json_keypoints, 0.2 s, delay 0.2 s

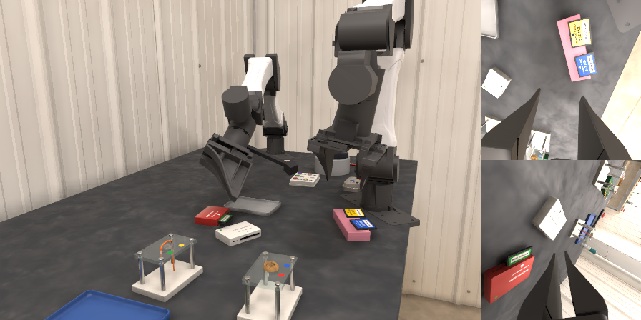R 378 298 64, 53 68 -51, -15 66 74, 12. L 209 415 111, 13 -11 -99, -71 69 -17, 55. Camera 568 998 303, -27 -94 -23, -96 28 -2
{"right": {"points": [314.7, 216.1, 125.2, 380.2, 287.4, 52.5, 375.5, 308.6, 76.1]}, "left": {"points": [193.3, 428.1, 229.2, 182.3, 440.8, 104.6, 235.4, 389.4, 117.2]}}

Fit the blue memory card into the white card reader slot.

{"right": {"points": [315.8, 217.6, 124.5, 381.3, 288.9, 51.8, 376.6, 310.1, 75.4]}, "left": {"points": [127.5, 441.6, 225.4, 145.7, 460.1, 102.4, 171.0, 391.4, 118.7]}}
